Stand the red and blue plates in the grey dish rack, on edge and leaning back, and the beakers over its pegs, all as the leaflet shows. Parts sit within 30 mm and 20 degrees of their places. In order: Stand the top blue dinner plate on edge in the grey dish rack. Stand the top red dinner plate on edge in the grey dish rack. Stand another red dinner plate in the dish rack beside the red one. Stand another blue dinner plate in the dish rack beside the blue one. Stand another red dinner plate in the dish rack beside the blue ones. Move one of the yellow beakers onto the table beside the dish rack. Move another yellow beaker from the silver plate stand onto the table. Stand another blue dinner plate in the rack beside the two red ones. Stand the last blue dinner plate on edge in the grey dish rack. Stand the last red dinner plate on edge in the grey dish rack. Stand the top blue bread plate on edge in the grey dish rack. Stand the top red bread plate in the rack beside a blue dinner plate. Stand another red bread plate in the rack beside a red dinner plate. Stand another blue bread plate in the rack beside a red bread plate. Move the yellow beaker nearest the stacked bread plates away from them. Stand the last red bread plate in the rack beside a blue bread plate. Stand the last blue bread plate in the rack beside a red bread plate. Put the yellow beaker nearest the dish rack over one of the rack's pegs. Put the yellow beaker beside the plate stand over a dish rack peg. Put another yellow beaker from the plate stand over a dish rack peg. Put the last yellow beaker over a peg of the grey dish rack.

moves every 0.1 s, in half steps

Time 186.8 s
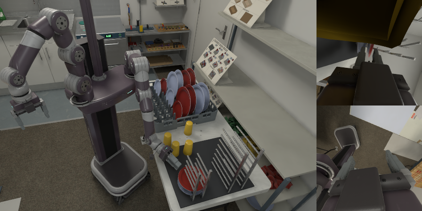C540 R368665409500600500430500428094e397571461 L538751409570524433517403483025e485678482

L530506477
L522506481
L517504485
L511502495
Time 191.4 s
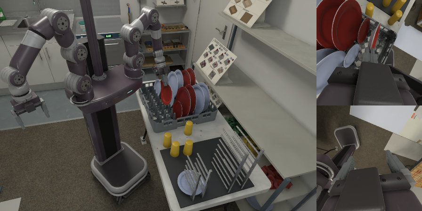C540 R369665410500600500430500428094e397572461 L521707547528584453417496444003e490592559

L476496597530518484500
L479506589528520487500
L482518567523518491500
L485526545518516495500
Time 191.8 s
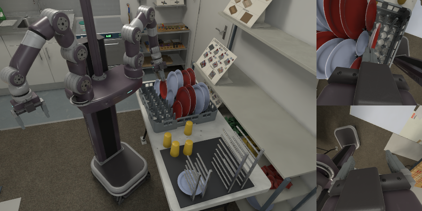C540 R368665410500600500430500428094e397572462 L516708566531589466411515458003e485592564

L492520523511510498500
L497508508
hold
hold
hold
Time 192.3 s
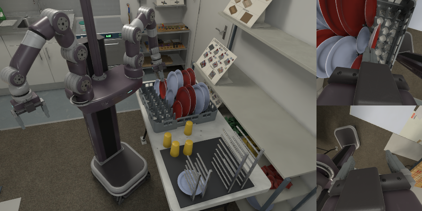C540 R369665410500600500430500428094e397572462 L515710568530590468409517461003e485594566

hold
hold
L501500498
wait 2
L499498497
hold
L501502498
L503528499501498496500
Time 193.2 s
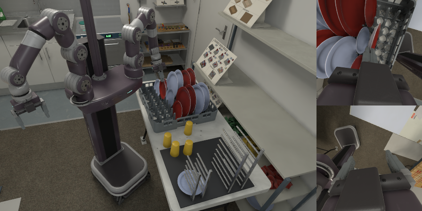C540 R368665410500600500430500428094e397572462 L516711568531590468409517461003e485594566

L504554498
L503570499499498497500
L503572502499498502500
L506564502498498506500
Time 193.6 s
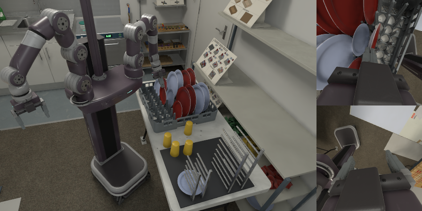C540 R369665410500600500430500428094e397572462 L516726568532589467410517460003e489606572

L509554501498498511500
L508538503499500512500
L506528502499500509520
L503514502
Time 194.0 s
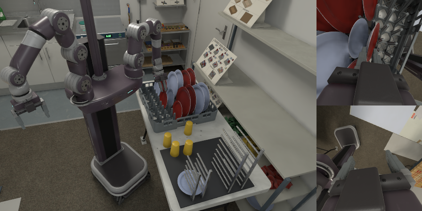C540 R369665410500600500430500428094e397572462 L518734568525590466409510459023e495613577

hold
L500498500500500500500
hold
hold
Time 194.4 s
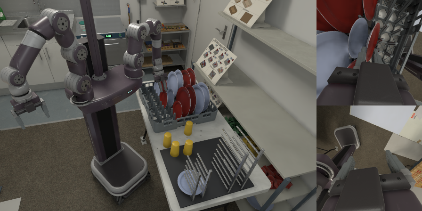C540 R369665410500600500430500428094e397572462 L518734568525590465409510459023e495614577

L494472508
L492444516498498499500
L514422504491492496500
L544416484481486492500
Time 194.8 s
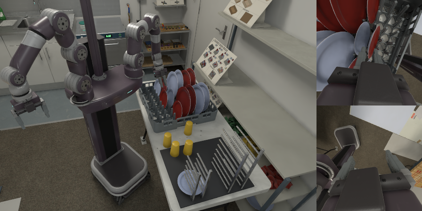C540 R369665410500600500430500428094e397572462 L518724570527589464410510457023e493606576

L570422463475484491500
L584434450475484491500e518474466
L589444442474486492500e526484464
L592450437474488492500e531490468
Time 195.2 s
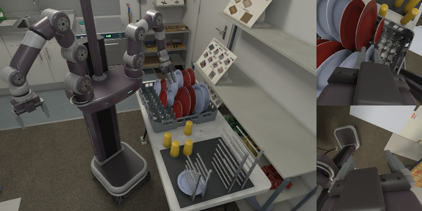C540 R369665410500600500430500428094e398572462 L537709560537580452417506445023e496599569

L590458433476490493500e537498469
L588466429474490495503e538502468
L585474422475488498500e541510467
L581482414475488498500e544514467
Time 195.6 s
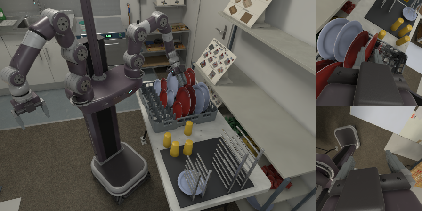C540 R369665410500600500430500428094e398572462 L555703545542570443421498438026e504599563

L570496409476488501500e545524465
Re501502503 L561510404475488505500e549534463
Re500498500 L549522398475490509500e549540458
L538528396476490511503
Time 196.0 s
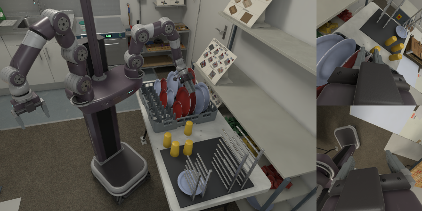C540 R369665410500600500430500428094e398572462 L567706524543562435426483435026e514605554

L526534395478488512500
L518536394480488513500
L509536393480488516500
L501536393482486517500
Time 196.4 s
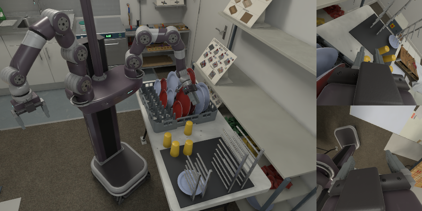C540 R369665410500600500430500428094e398572462 L571714502542557430435466433029e523614543

L494534393483486518500
L485532392483486518503
L478530392483486518500
L473528393485484516500
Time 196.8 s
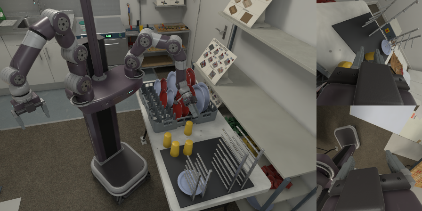C540 R369665409500600500430500428094e398572462 L568721479542554428447450431032e526621527

L466526396486484517500
L460522394485484519500
L455520398485482519500
L452518399486482517500
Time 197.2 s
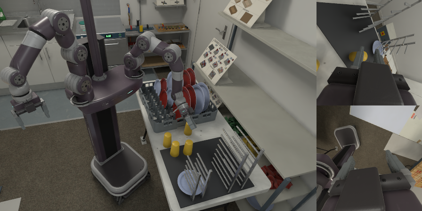C540 R369665409500600500430500428094e398572462 L562725460544553427461439431032e522627509

L447518402485482516500
L443516405483480518500
L438518409482480517500
L434520411482478517500
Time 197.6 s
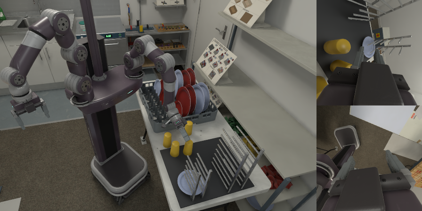C540 R369665409500600500430500428094e398572462 L551729440548550428478427435032e513632492

L431526416480478516500
L430534420479476517500
L434548432477474516500
L441560444476474518500
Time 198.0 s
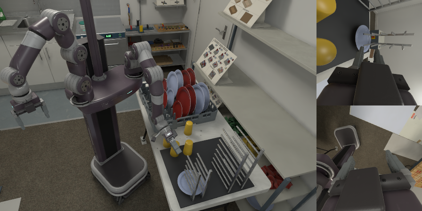C540 R369665409500600500430500428094e398572462 L536738421555545430500416446032e498642478

L454570457475474517500
L471574468474474514500
L488574478472474513500
L505570482473476511500
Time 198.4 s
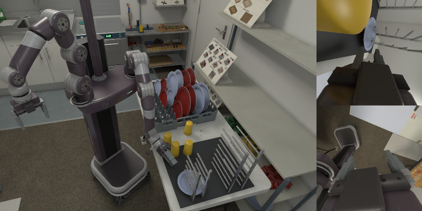C540 R368665409500600500430500428094e398572462 L531752415563539433516409462032e488662472

L517552485477480509500
L523534491483486508500
L517516497489492505500
hold
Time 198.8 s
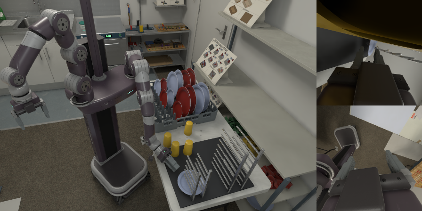C540 R369665409500600500430500428094e398572462 L535760412568534435524406476032e488675472

hold
hold
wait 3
L499498504
hold
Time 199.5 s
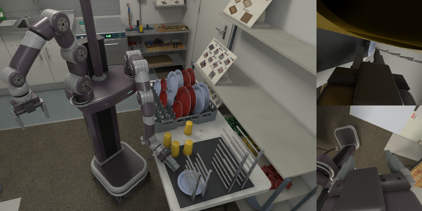C540 R369665409500600500430500428094e398572462 L535760412568534435524406476032e488675472

hold
hold
L514506490499500502488
L527512477
L531512475
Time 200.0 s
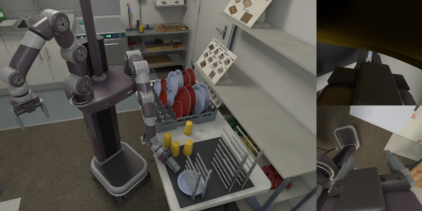C540 R368665409500600500430500428094e398572462 L536761411568534435525406477020e489677473

L524510478
L519506482
L516504487
L509500494
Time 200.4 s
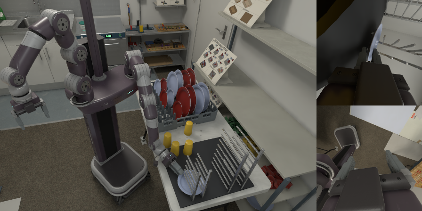C540 R369665409500600500430500428094e398572462 L542763406568534435525406477020e491682473

hold
hold
L499498502500500500480
L500498500
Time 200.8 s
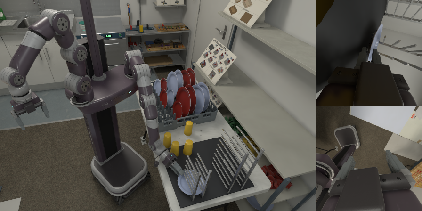C540 R369665409500600500430500428094e398572462 L542763406568534435525406476009e491682474

hold
L501502503
hold
hold
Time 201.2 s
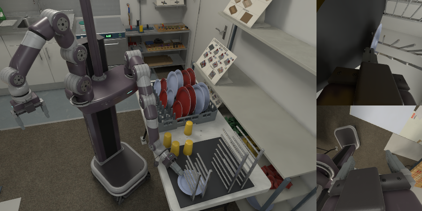C540 R368665409500600500430500428094e397572462 L542763405568533435524406477003e491682474

L495496504498502499500
L487490506494504494500
L478488507491506492500
L470488509489508491500
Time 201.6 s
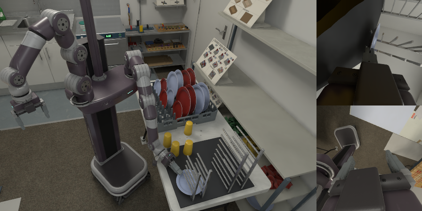C540 R369665409500600500430500428094e398572462 L540762406568529432520404480002e490683474

L450490515491518492500
L431496521495528497500
L424498524498536499500
L426498525498540499500
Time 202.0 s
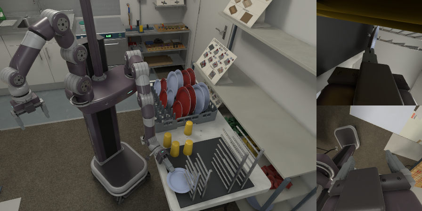C540 R369665409500600500430500428094e398572462 L527761409555524420514403480002e488681476

L430498526501542498500
L433496528504540498500
L437488540513534494500
L445478554522528488500
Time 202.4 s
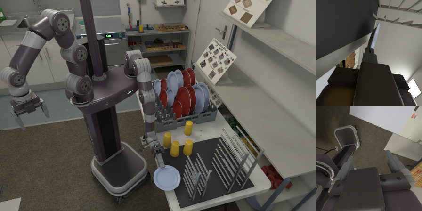C540 R369665409500600500430500428094e398572462 L513760415533528410506404473002e490676478

L462464568527524484500
L479454575527524482500
L496444582527522482500
L507436584527522482500
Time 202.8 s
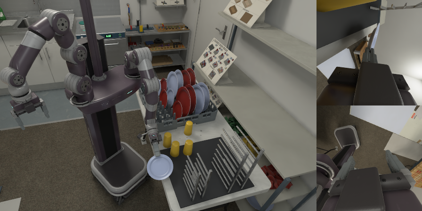C540 R368665409500600500430500428094e397572462 L507751430522543412488412454002e495657481

L515432589528522480500
L519432591526520479500
L523432592523520479500
L525432593522520481500
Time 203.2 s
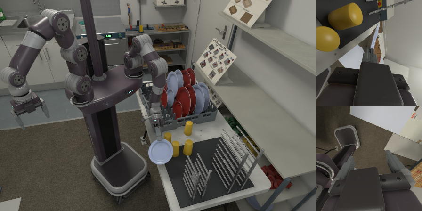C540 R369665409500600500430500428094e397572462 L511737449517556419469425442002e505635493

L523434595522520481500
L524434598522520478500
L524438598520520477500
L521442598520518477500
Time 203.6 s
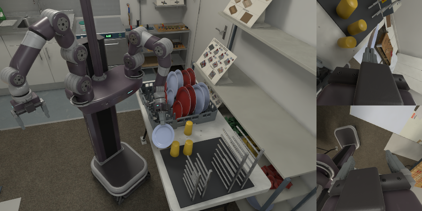C540 R369665409500600500430500428094e397572462 L516723469514566426450440437002e510616511

L524446602521518476500
L522452604522518474500
L525460608525518473500
L526468606525518473500
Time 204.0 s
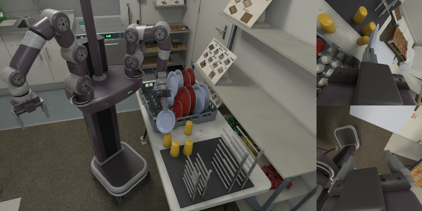C540 R369665409500600500430500428094e397572462 L520714488517573434435458437002e507601529

L526476609526518472500
L525480608526516472500
L521484605524516471500
L519486601524518471500e475480556
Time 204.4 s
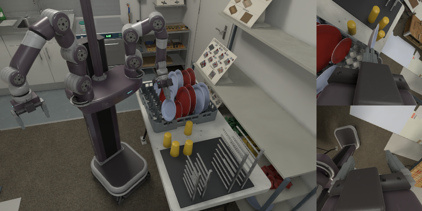C540 R369665409500600500430500428094e397572462 L525708513526580446420487442002e500594543

L515492596522520471500e485492555
L510502586518520473500e487504552
L503520567513518477500e496520550
Re502504504 L501528546509516482500e502530540
